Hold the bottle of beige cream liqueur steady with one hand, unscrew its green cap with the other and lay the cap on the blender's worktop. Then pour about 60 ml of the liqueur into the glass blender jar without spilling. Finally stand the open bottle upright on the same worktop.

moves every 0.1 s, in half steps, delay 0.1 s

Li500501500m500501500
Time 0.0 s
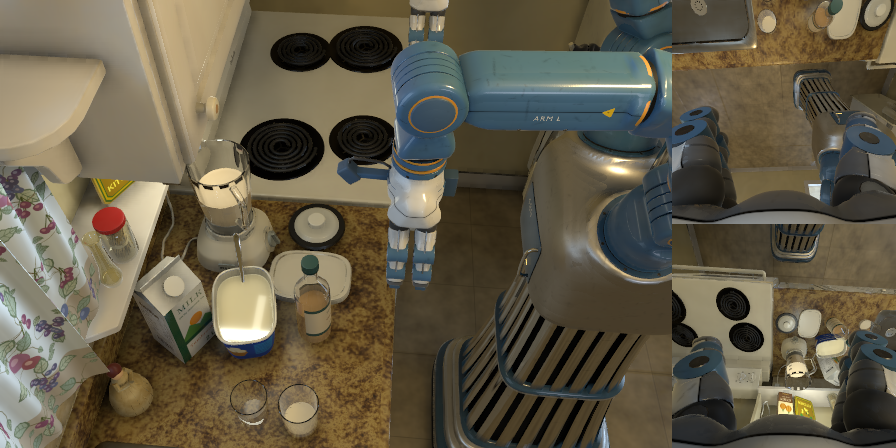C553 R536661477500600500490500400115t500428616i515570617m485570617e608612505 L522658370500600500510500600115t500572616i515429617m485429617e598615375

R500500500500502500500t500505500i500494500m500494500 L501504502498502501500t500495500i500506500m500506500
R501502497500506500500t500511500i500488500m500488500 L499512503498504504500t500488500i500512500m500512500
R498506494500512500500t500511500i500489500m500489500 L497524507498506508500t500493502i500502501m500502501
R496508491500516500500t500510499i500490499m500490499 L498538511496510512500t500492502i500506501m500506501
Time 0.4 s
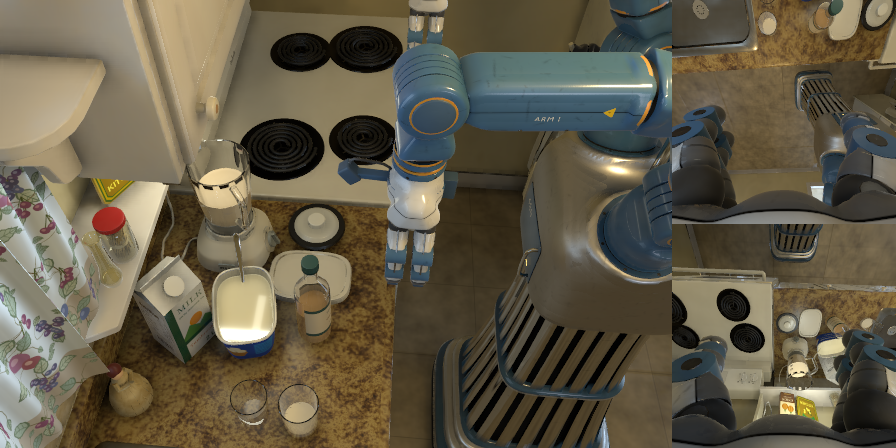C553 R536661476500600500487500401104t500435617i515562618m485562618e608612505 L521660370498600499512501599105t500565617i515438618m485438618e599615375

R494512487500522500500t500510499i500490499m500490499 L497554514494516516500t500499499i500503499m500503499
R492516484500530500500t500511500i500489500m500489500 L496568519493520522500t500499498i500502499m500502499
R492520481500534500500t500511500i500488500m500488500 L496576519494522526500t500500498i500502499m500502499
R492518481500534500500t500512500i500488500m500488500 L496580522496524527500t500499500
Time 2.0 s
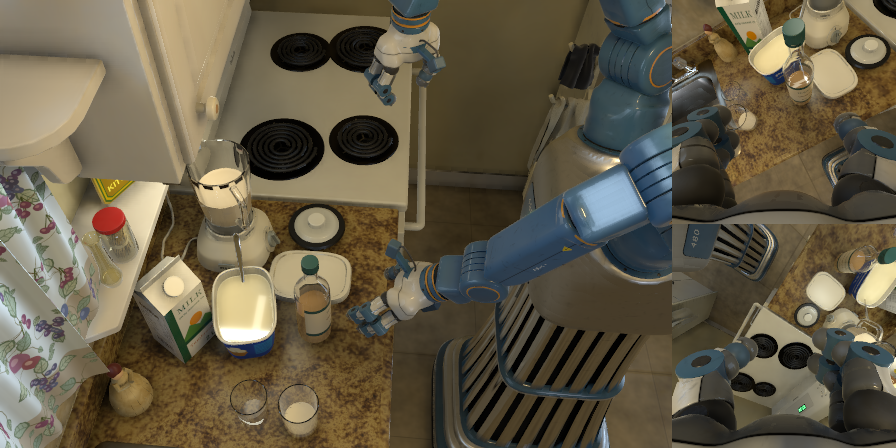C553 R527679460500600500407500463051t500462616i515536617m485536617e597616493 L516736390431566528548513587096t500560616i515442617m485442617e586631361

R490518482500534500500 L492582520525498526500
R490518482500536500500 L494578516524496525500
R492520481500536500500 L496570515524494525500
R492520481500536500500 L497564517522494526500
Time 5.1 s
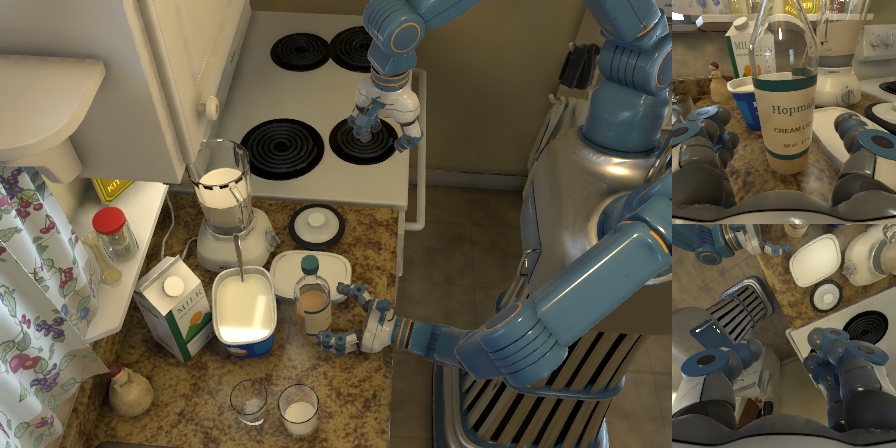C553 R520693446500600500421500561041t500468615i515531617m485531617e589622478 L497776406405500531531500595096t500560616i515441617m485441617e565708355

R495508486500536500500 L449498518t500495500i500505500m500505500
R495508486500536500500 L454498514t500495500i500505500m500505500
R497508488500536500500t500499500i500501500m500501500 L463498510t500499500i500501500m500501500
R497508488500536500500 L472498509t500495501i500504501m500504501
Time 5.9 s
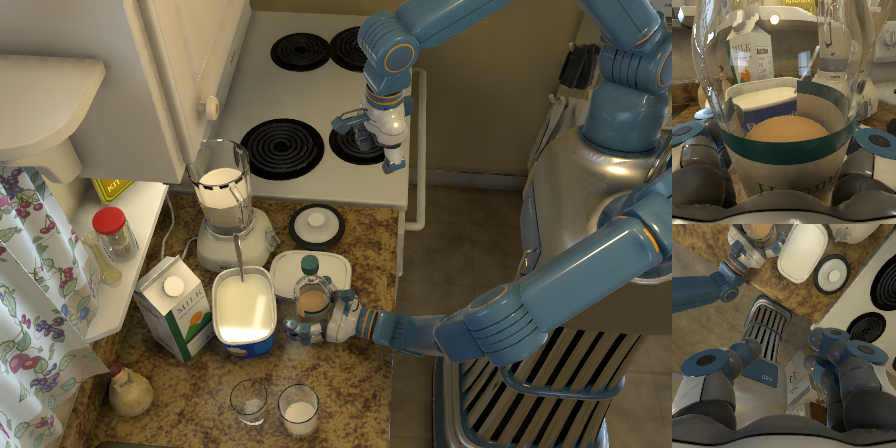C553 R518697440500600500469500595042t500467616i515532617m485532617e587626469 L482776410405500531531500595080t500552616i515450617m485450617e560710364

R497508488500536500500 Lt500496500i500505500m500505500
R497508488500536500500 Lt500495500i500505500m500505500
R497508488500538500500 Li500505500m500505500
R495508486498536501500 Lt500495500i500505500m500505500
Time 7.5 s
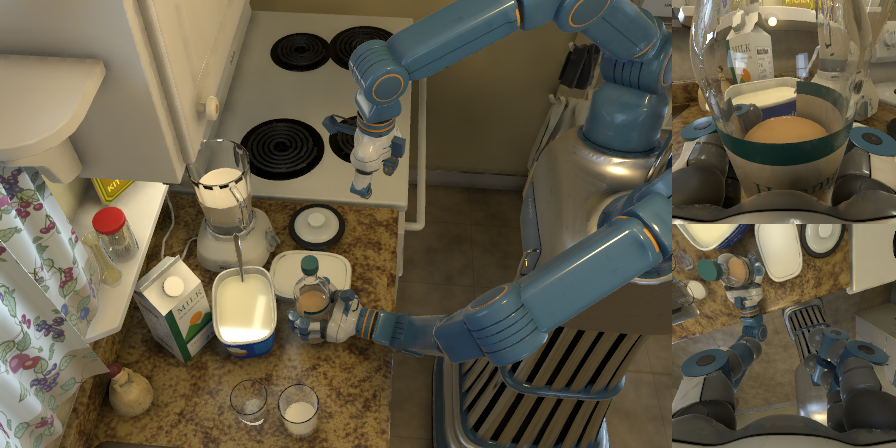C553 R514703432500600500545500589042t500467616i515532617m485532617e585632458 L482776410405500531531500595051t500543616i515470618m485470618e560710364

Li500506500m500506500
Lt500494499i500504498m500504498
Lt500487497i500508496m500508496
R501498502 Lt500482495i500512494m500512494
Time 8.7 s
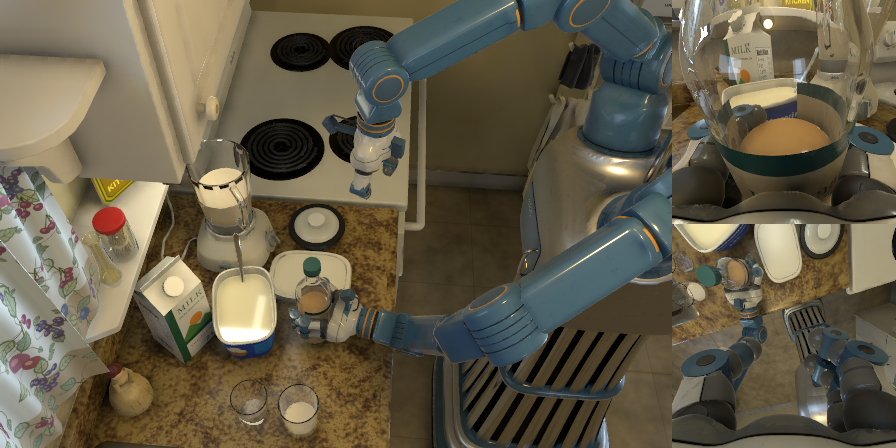C553 R514703432500600500547500588042t500467616i515532617m485532617e585632458 L482774410405500531531500595039t500535614i514474617m484474617e560708363

R503508493500510500500 L521472517500502500500
R503510493500514500500 L534472525500506500500
R502510492500514500500 L549478532500508500500t500488497i502514494m502513494
R502510492500514500500 L558482538500508500500
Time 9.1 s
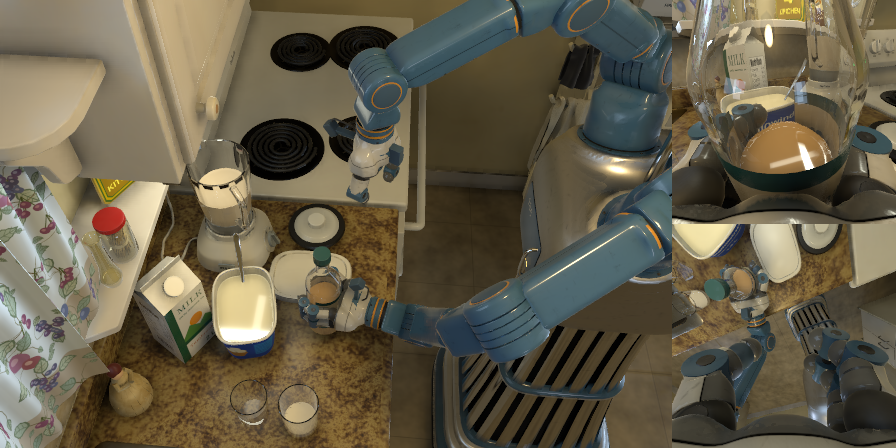C553 R514705430500600500555500583042t500467616i515532617m485532617e585633456 L489770416406500534534500594038t500535615i514474617m484475617e560703362

R502510492500514500500 L563484547500510500500
R503510493500512500500 L564486548500510500500
R503510493500512500500 L558488543500510500500
R502510492500514500500 L550492534499508498500
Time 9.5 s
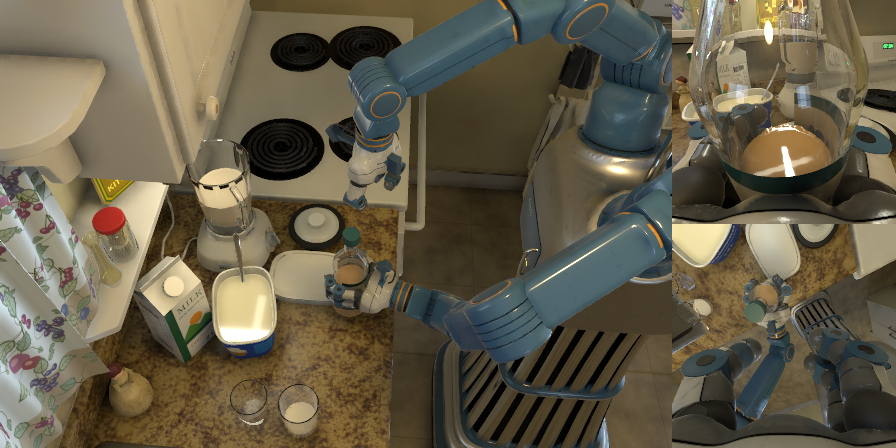C553 R514708429500600500562500578042t500467616i515532617m485532617e585634455 L501767424408499540540500592038t500535615i515474617m484475617e560703362

R500508493500512500500 L536494524499506498500
R501508494500508500500 L524496518
R502504496498506501500 L512496511
R502502499498504501500
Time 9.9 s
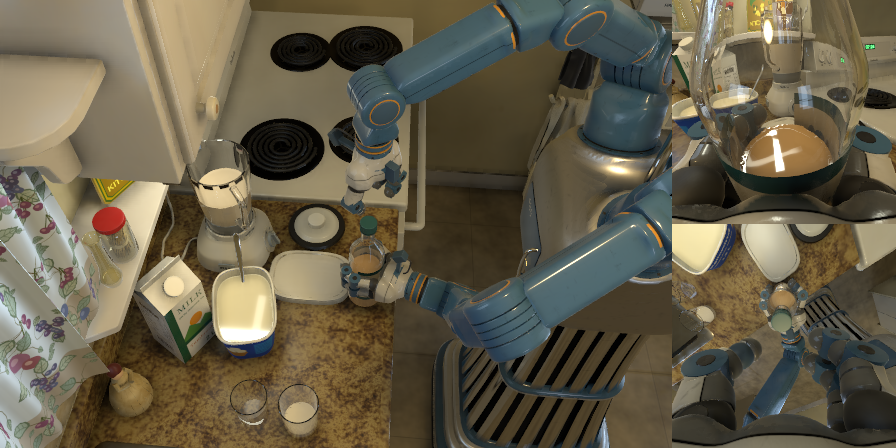C553 R514710427501600500568500573042t500467616i515532617m485532617e584636453 L508767429410500543543500590038t500535615i515474617m484475617e560703362

L503498501
hold
hold
hold
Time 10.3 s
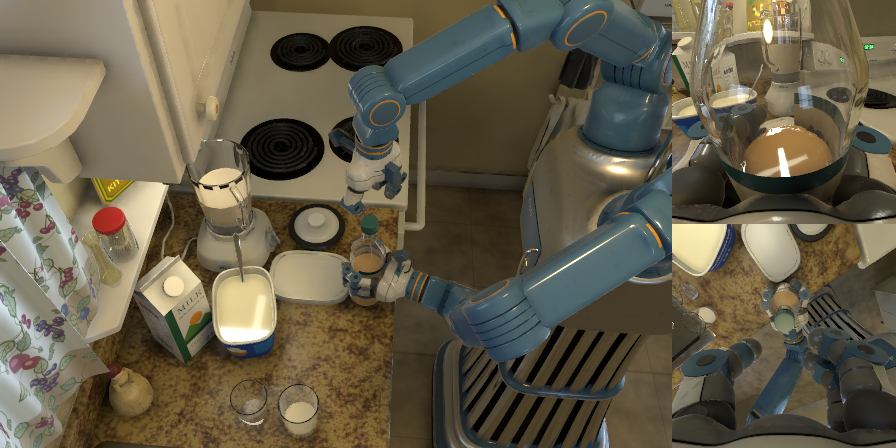C553 R514710427500600500569500572042t500467616i515532617m485532617e584636453 L508767430410500543543500590038t500535615i515474617m484475617e560703362

hold
R504506499
R503518498
R503534498
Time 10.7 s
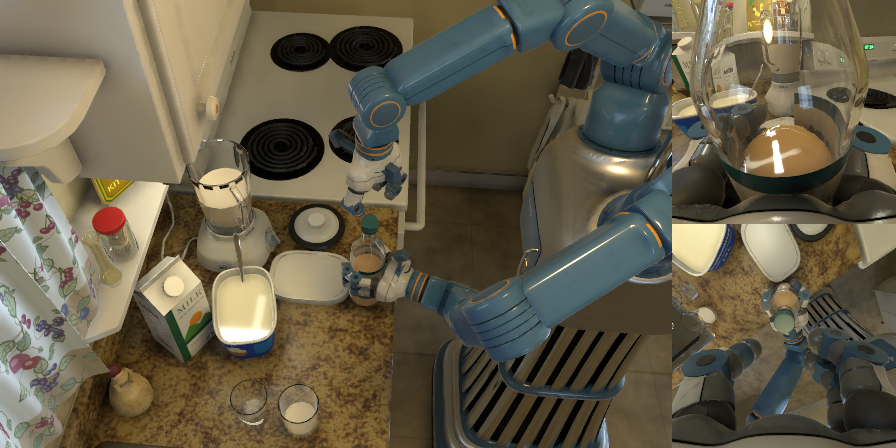C553 R514711427500600499569500572042t500467616i515532617m485532617e584636453 L508767430410500543543500590038t500535615i515474617m484475617e560703362

R504546499
R503550498
R503546498
R504538499
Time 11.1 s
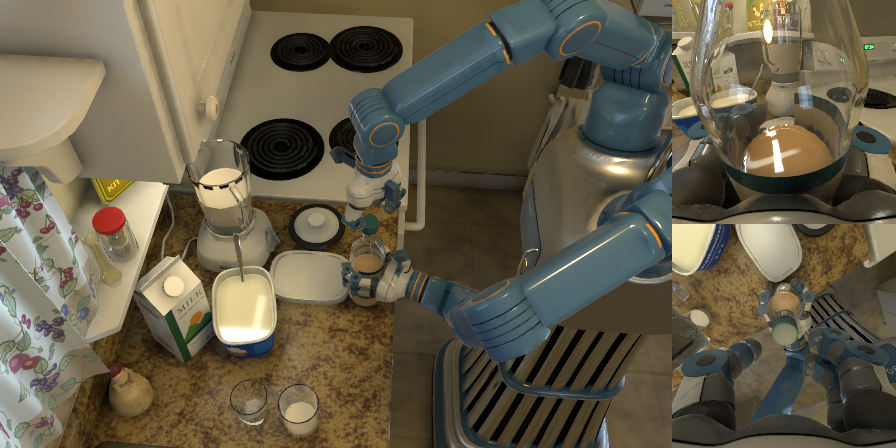C553 R514723426500600500569500572042t500467616i515532617m485532617e582640451 L508767430410500543543500590038t500535615i515474617m484475617e560703362

R504532499
R503522501
R502512499
R502504499
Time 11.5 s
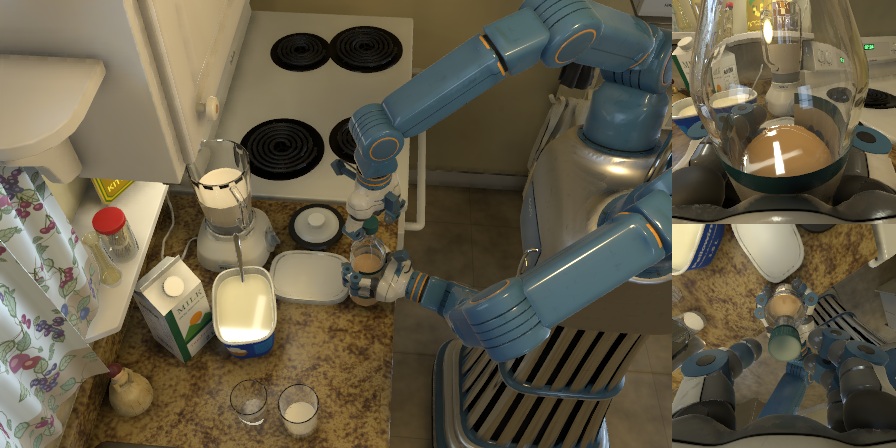C553 R514728426500600500569500572042t500467616i515532617m485532617e581642450 L508767430410500543543500590038t500535615i515474617m484475617e560703362

hold
Rt500503500i500497500m500497500
Rt500505500i500495500m500495500
Ri500495500m500495500
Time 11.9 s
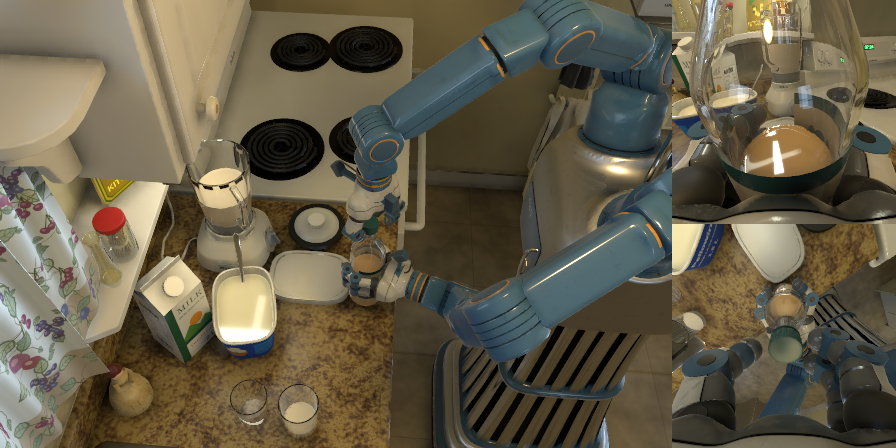C553 R514728426500600500569500572038t500469616i515530618m485530618e581642450 L508767430410500543543500590038t500535615i515474617m484475617e560703362

Rt500505500i500495500m500495500
Rt500505500i500495500m500495500
Rt500505500i500495500m500495500
Rt500505500i500494500m500494500
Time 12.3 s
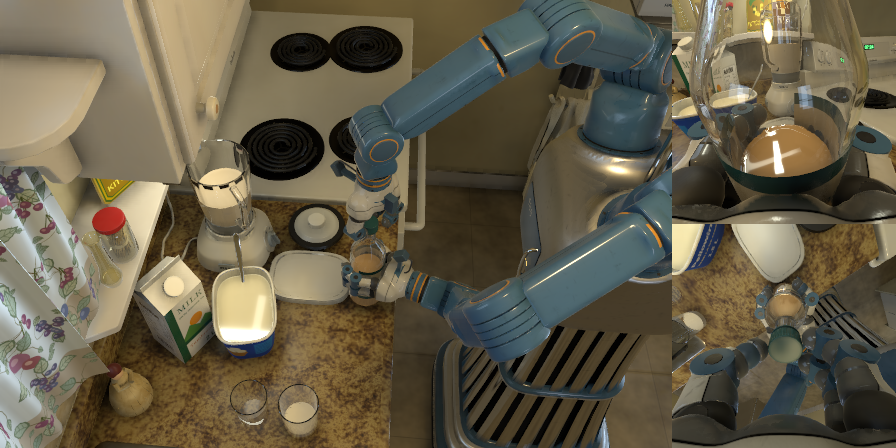C553 R514728426500600500569500572028t500475616i515525618m485525618e581642450 L508767430410500543543500590038t500535615i515474617m484475617e560703362

Rt500505500i500494500m500494500
Rt500499500i500500499m500494500
Ri500500499m500494500
Rm500494500
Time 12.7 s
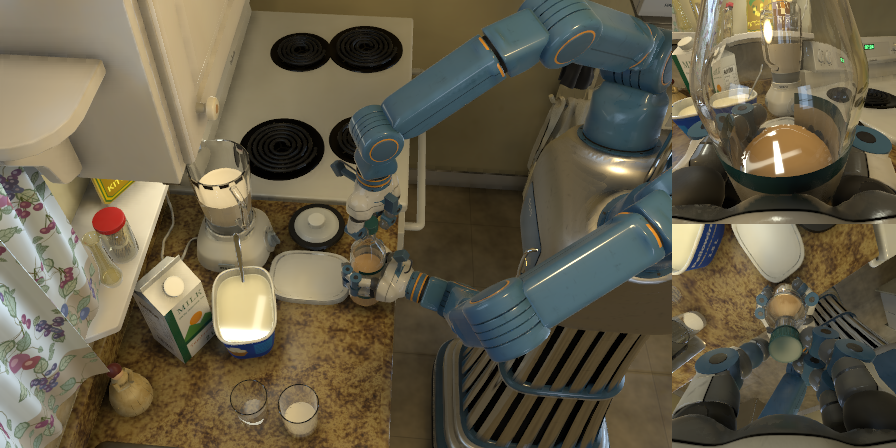C553 R514728426500600500569500572024t500475616i515524618m485519618e581642450 L508767430410500543543500590038t500535615i515474617m484475617e560703362

Rm500493500
Rm500492502
Rt500503499i500497499m500493501 Lt500489497i503514493m502514493
Rt500508497i500494498m500494495
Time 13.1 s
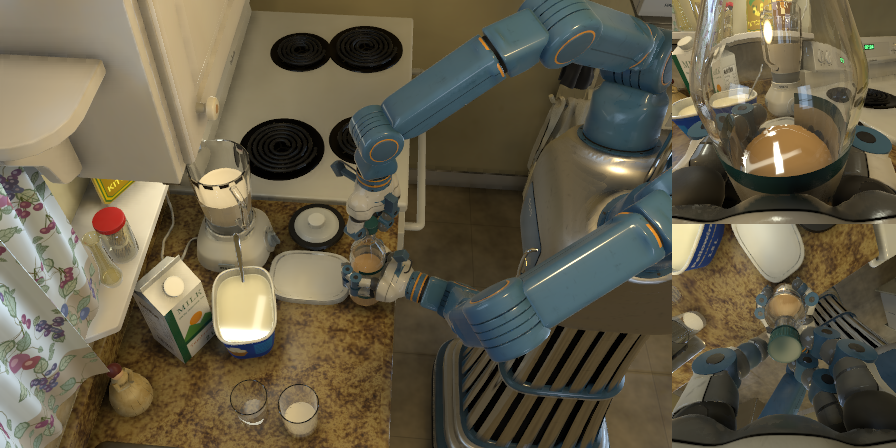C553 R514728426500600500569500572023t500474616i516524618m484514621e581642450 L508767430410500543543500590038t500535615i515474617m484475617e560703362

Rt500509496i500493497m501494492
Ri499493497
R501498502501490502500t500509496i499491496
R501498502501476502500t500510495i499490495m502496497
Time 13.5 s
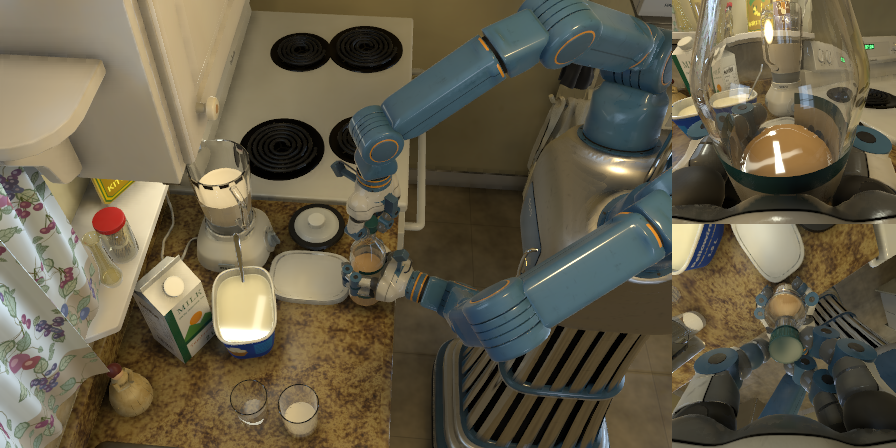C553 R514728426500600500569500573017t500477615i516523617m483511616e581642450 L508767430410500543543500590037t500535615i515475617m485475617e560703362

R503496501500468500500t500511494i499488494
R502496499500464500500t500512493i499486493m503495497
R502498499500462500500t500513493i500484492m504495497
R502496499500460500500
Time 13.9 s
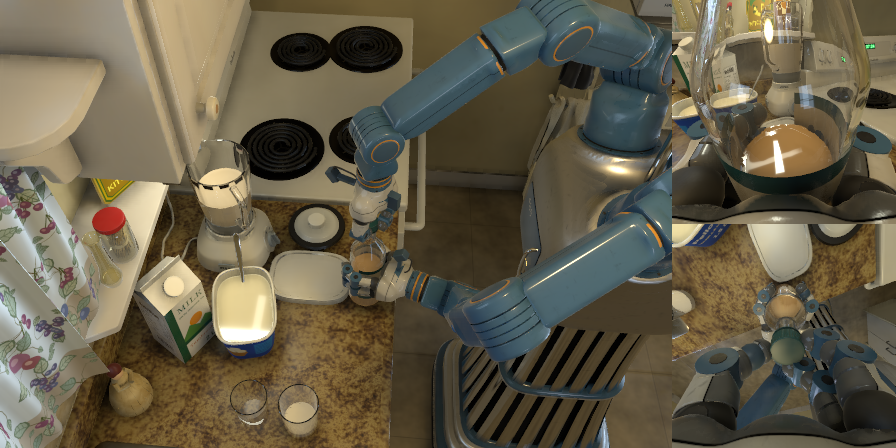C553 R514729426500600501546500589016t500479614i513525617m481509615e580642452 L508767429409500542542500591037t500535615i515475617m485475617e560703362

R503496501498460501500i503483491m506497498
R501496502498460501500i504481491m506499499
R500496500500460500500
R500496500500460500500i505480490m505501501 L503496501
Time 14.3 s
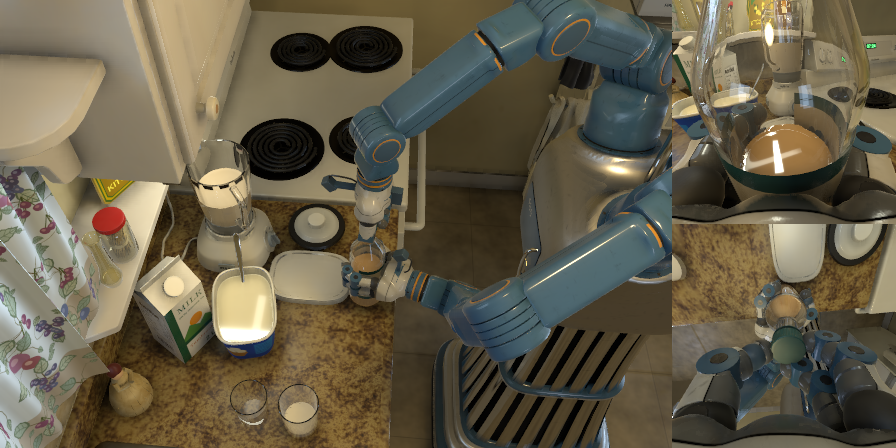C553 R514728427500600500521500598014t500480614i512526618m482507614e580641454 L508767429409501542542500591037t500535615i515475617m485475617e560703362

R498496501500460500500
R498496501497462499500
R499498503497462499500
R501498502498464501500
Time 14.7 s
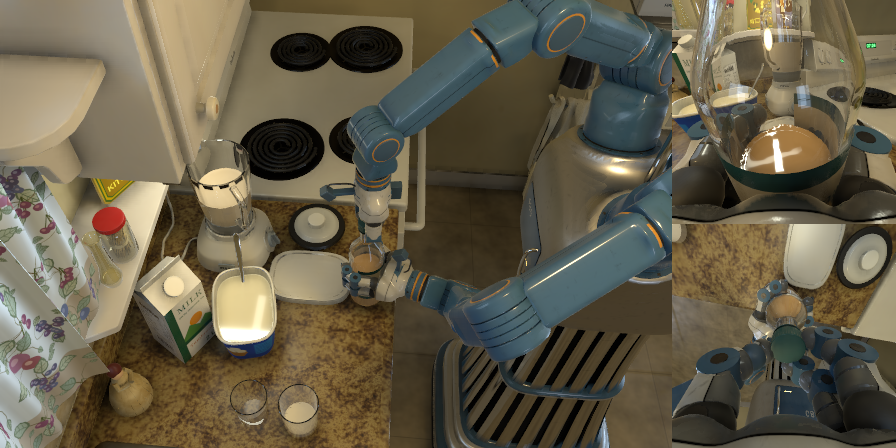C553 R514728427500600500489500599014t500480614i518524617m485509615e578641456 L508767429410501543543500590037t500535615i514474617m484475617e559703362

R499498503500478500500
R500496500500492500500t500512493i497481490m501499500
hold
R500498500
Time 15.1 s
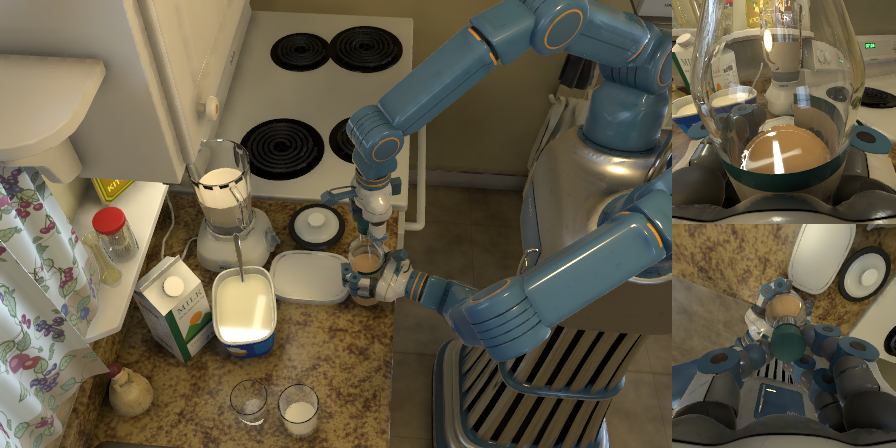C553 R514728427500600500478500598015t500480614i518524617m485510616e578641457 L508767429410502543543499590037t500535615i514474617m483475617e559702362

Rt500509495i498485493m501499500
Rt500503499i499495498
Rt500499500i500501500m500501500
Rt500499500m500502500
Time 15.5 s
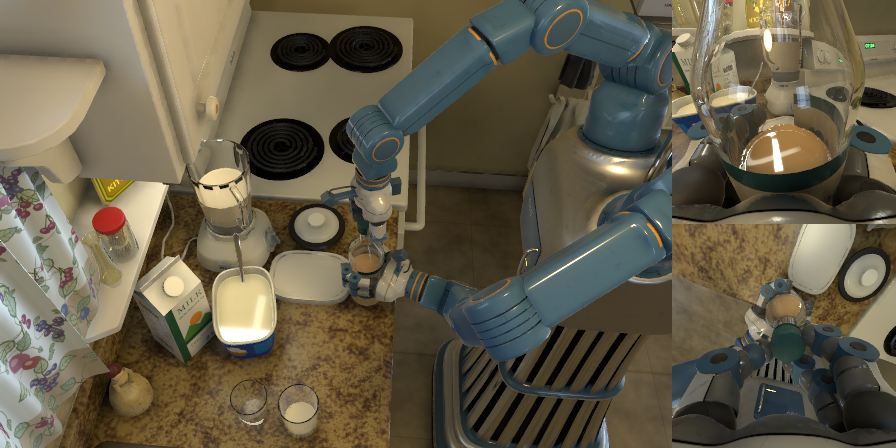C553 R514728427500600500478500598016t500479615i518525618m485510616e578641457 L508767429410502543543499590037t500535615i514474617m483475617e559703362

Rt500499500i500501500m500503500 Lt500490497i504515493m504514493
Rt500498500i500502500m501503500
Rt500494500i500505500m501510501
Rt500486500i499510499m502525502
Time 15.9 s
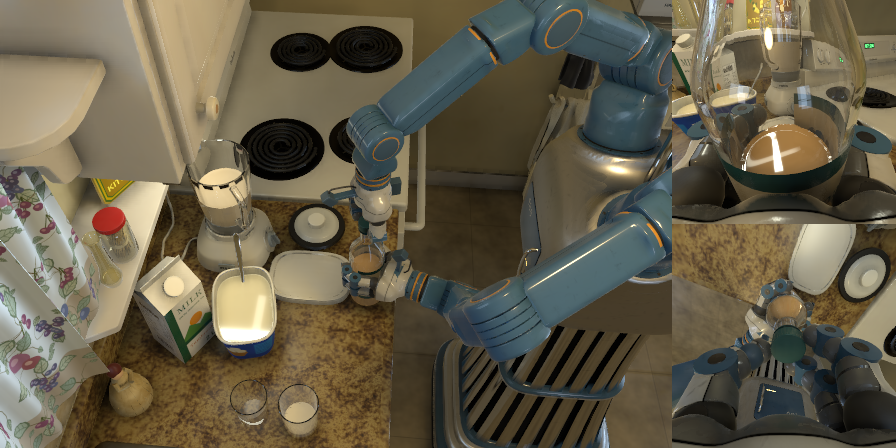C553 R514728427500600500478500598022t500476615i518527618m483513616e577641457 L508767430410501543543499590038t500535615i514474617m484475617e560703362

Rt500488501i498508500m503526501
Rt500493501i498504500m503521499
Ri498501500m501509500
Rm500501500
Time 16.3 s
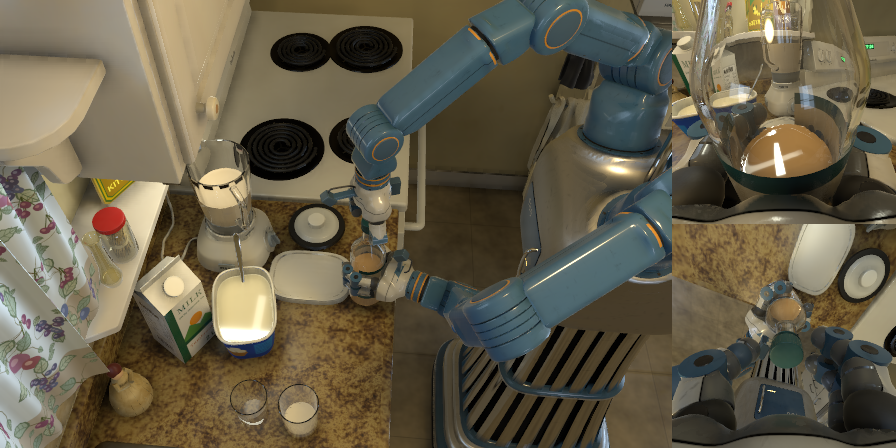C553 R514728427500600500478500598047t500465616i516534617m485536616e577641457 L508767430410500543543500590037t500535615i515475617m485475617e560703362

hold
hold
R506498501t500505500i500495500m500496500
R507498503
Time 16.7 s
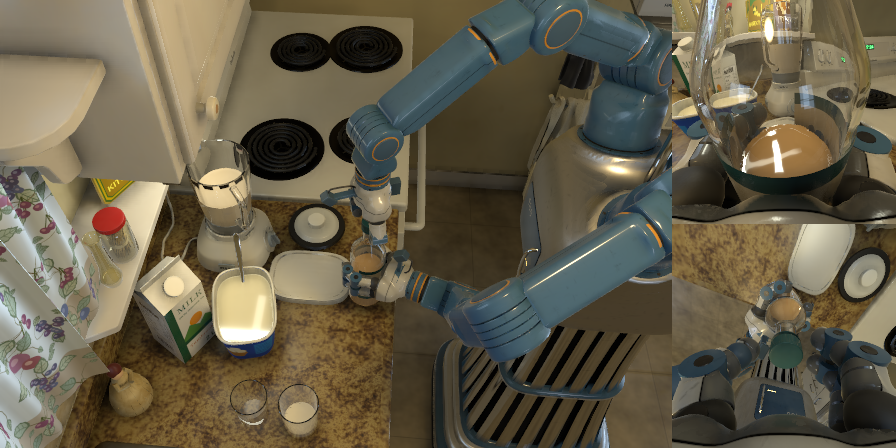C553 R514728427500600500478500598045t500466616i515533617m485534617e578641457 L508767429410500543543500590037t500535615i515475617m485475617e560703362

Rt500505500i500495500m500496501
R503498501500498500500t500505500i500495500m500496501
R503498501500484500500t500505500i500495500m500496500
R501498502500464500500t500505500i500495500m500495500
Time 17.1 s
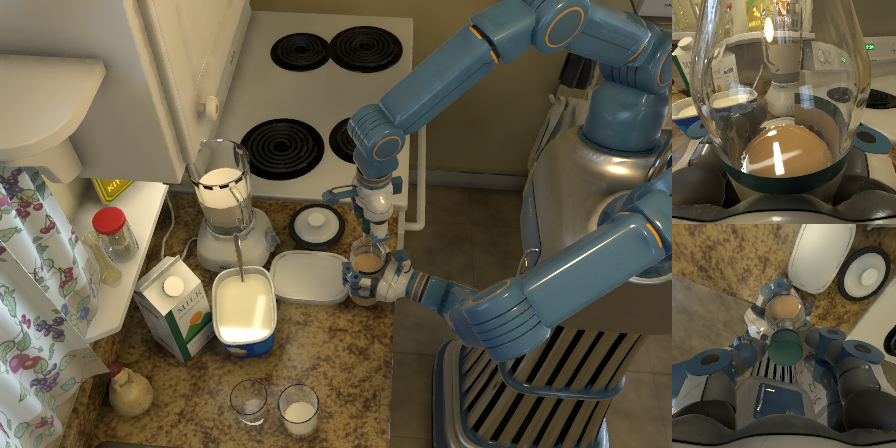C553 R515728427500600500473500596034t500472616i515527617m485530618e578641458 L508767429410500543543500590037t500535615i515475617m485475617e560703362

R501500502500436500500t500505500i500495500m500494500
R502500499500412500500t500505500i500495500
R502498499498400501500t500499500i500495500m500494500
R501498502498398501500t500499500i500494500m500494500
